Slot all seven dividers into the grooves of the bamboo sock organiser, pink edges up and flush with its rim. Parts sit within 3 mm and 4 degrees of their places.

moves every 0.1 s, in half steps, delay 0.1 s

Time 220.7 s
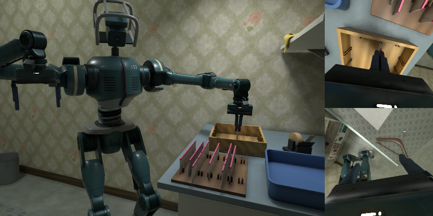C510 R396534438500600499414500449110e331504467 L592572512499600499405499532003e568518584

L500540500
L500542500
L500538500
L500532500
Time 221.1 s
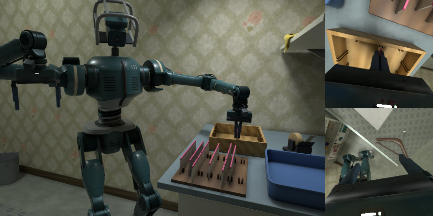C510 R396534438500600499414500449110e331504467 L592581512499600499405499532003e568520583

L500524500
L501516502
hold
hold
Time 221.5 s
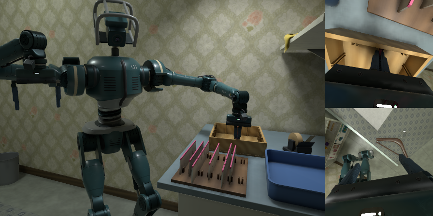C510 R396534438500600499414500449110e331504467 L592585512499600499405500532003e568521583

L500502500
hold
L500502500500500500510
hold
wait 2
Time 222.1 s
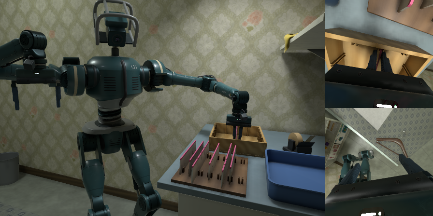C510 R396534438500600499414500449110e331504467 L592586512499600499405500532012e568521583

L500498500
L500482500
L499460498
L495436493
L487426486
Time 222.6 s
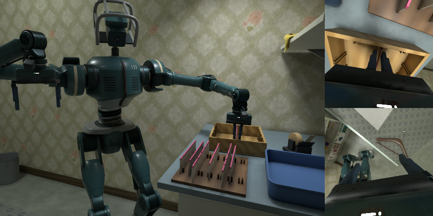C510 R396534438500600499414500449110e331504467 L592582512499600499405500532013e568520584

L466434467e505484481
L444454446500502500500e507490460
L432474434e505500447
L428490431500502500500e503508442
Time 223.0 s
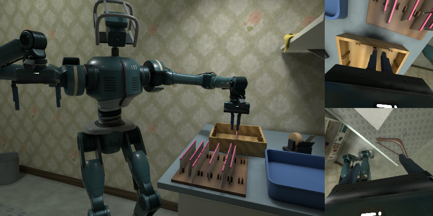C510 R396534438500600499414500449110e331504467 L586569507499600499405500532013e569517579

L428498431500504500500e501506436
L426500430
L425500428500504500500
L427500429
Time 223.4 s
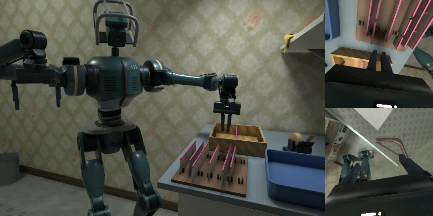C510 R396534438500600499414500449110e331504467 L568567490500600499406500534013e569519566

L427500429500502500500
L428500431500502500500
L433500438498504501500
L440500443
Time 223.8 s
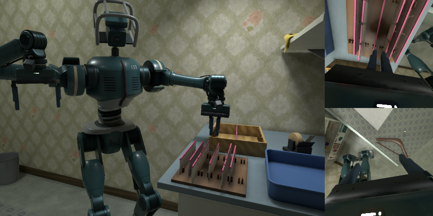C510 R396534438500600499414500449110e331504467 L552567475500600500407500536013e566520549

L452500455
L467500469
L482500484
hold
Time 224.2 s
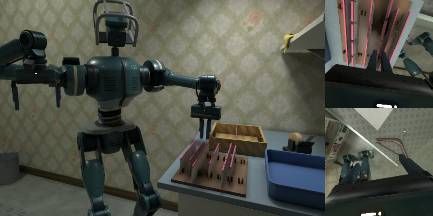C510 R396534438500600499414500449110e331504467 L542566465499600499407500538013e561521538

hold
hold
L500518500500502500500
L500536500
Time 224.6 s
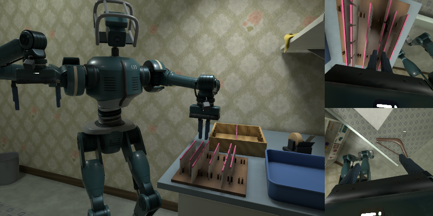C510 R396534438500600499414500449110e331504467 L541567464499600499407500538013e561521537

L500546500
L499548498
L500548500
L500544500
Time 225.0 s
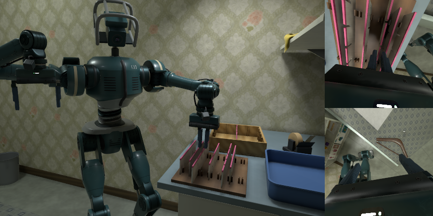C510 R396534438500600499414500449110e331504467 L541577464499600499408500538013e560525537

L500534500
L500526500
L500516500
hold
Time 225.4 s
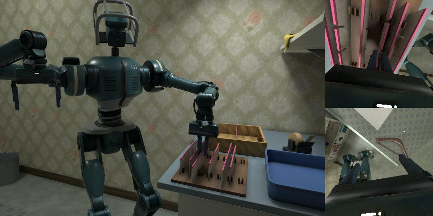C510 R396534438500600499414500449110e331504467 L541584464499600499408500538013e560528538

hold
hold
L500498500500500500487
hold
L500500500
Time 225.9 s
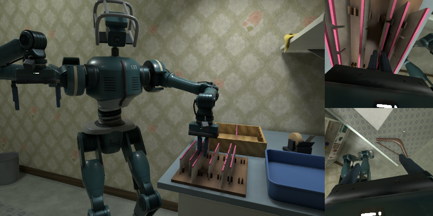C510 R396534438500600499414500449110e331504467 L541584464499600499408500538011e560529538

hold
L500492500
L500478500
L500458500
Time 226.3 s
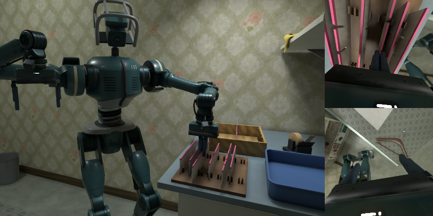C510 R396534438500600499414500449110e331504467 L541583464499600499408500538003e560528538

L500438500
L504422505
L509414516
L522426541
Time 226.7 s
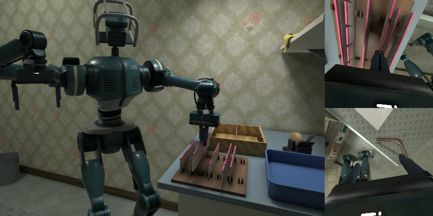C510 R396534438500600499414500449110e331504467 L541571464499600499408500538003e561523538

L537454569
L548480584502498499500
L550492589
L552498593501498502500
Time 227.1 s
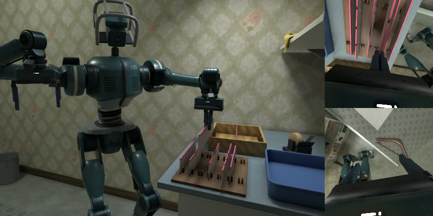C510 R396534438500600499414500449110e331504467 L547560475500600498408500538003e566518550

L551500591501496502500
L551500591
L549500592
L549500592500498500500
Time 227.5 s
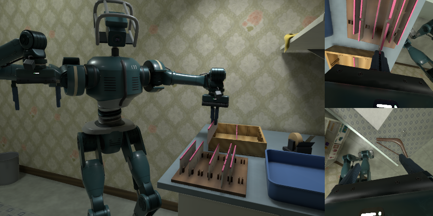C510 R396534438500600499414500449110e331504467 L560560497499600499407500536003e569517572

L551500591
L552502593502498499500
L552506593502496499500
L549510592
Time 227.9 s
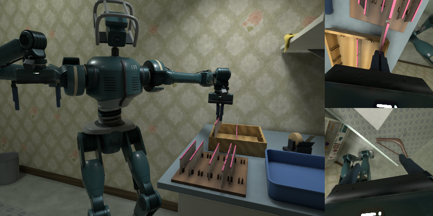C510 R396534438500600499414500449110e331504467 L571560517500600499406500535003e566514593

L548514590500498500500
L547518587500498500500
L543520579
L537516565500498500500
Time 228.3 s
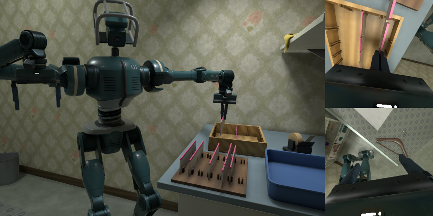C510 R396534438500600499414500449110e331504467 L580563535500600499406500533003e559510610

L528512549e482496530
L518508531
hold
hold
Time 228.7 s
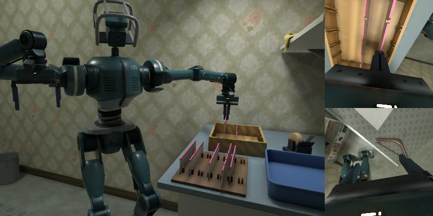C510 R396534438500600499414500449110e331504467 L588566548500600498405500532003e555508616

hold
hold
hold
L500506500
L500512500
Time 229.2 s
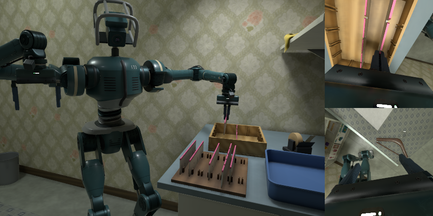C510 R396534438500600499414500449110e331504467 L588566548500600499405500532003e555508616

L500516500
L500516500
L500518500
L499522503
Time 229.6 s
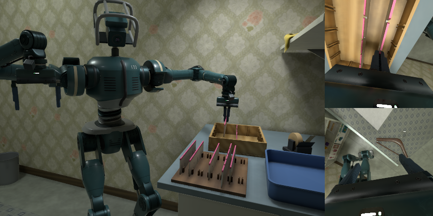C510 R396534438500600499414500449110e331504467 L588569548500600499405500532003e555508616

L499528503
L500534500
L500540500
L500542500
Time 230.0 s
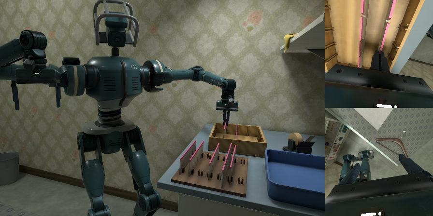C510 R396534438500600499414500449110e331504467 L588575548500600499405500532003e555508616

L500538500
L500532500
L500522500
L500516500
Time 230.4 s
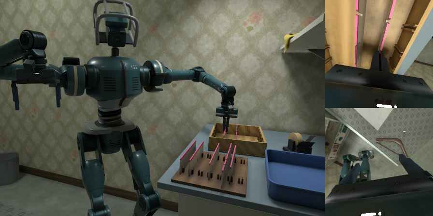C510 R396534438500600499414500449110e331504467 L588584548500600499405500532003e556509614

L498508501
hold
hold
L500504500501500502510
